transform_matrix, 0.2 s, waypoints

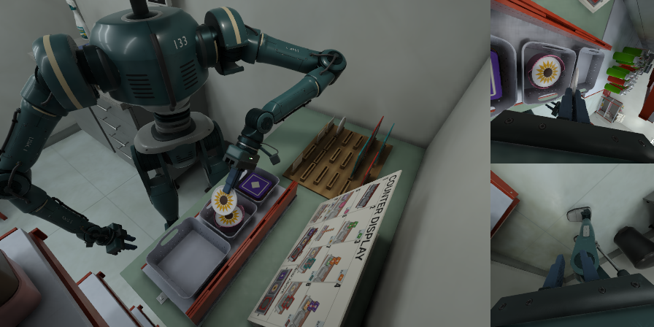R 114 -315 565, -7 41 -91, -100 2 8, 30. L 358 58 979, 30 -64 -71, 29 -65 70, 4. Base. Camera 765 -76 1509, -64 30 -71, 45 89 -3
right matrix: -0.053 -0.996 -0.066 0.114 -0.914 0.022 0.405 -0.315 -0.402 0.082 -0.912 0.565; gripper: 0.030
left matrix: 0.908 0.293 0.299 0.358 0.418 -0.646 -0.639 0.058 0.006 0.705 -0.709 0.979; gripper: 0.004
base: 0.000 0.000 0.000

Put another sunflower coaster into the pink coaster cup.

right matrix: -0.053 -0.996 -0.067 0.114 -0.914 0.022 0.405 -0.315 -0.402 0.083 -0.912 0.565
left matrix: 0.908 0.293 0.299 0.359 0.418 -0.647 -0.638 0.059 0.007 0.704 -0.710 0.969; gripper: 0.000
